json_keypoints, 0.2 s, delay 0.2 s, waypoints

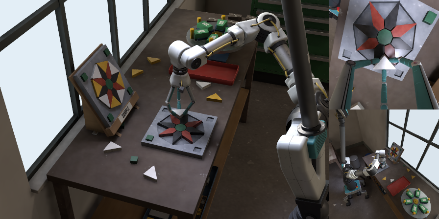R 643 -106 852, 0 0 -100, 100 8 0, 33, tips 0 -22 199, 21 12 199, -20 11 200. Base. Camera -59 1149 1974, 42 -67 -61, -85 -52 -1
{"arm": {"points": [642.9, -106.5, 971.9, 616.0, -108.4, 852.0, 669.2, -104.4, 851.8], "thumb": [0.0, -22.2, 199.1], "index": [20.7, 12.1, 199.3], "middle": [-19.9, 11.3, 199.6]}, "base": [0.0, 0.0, 0.000]}

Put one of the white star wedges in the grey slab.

{"arm": {"points": [642.9, -106.6, 963.9, 623.5, -107.9, 844.0, 661.7, -105.0, 843.9], "thumb": [0.0, -16.1, 197.7], "index": [11.8, 7.4, 196.7], "middle": [-10.6, 5.9, 197.0]}, "base": [0.0, -0.2, 0.000]}
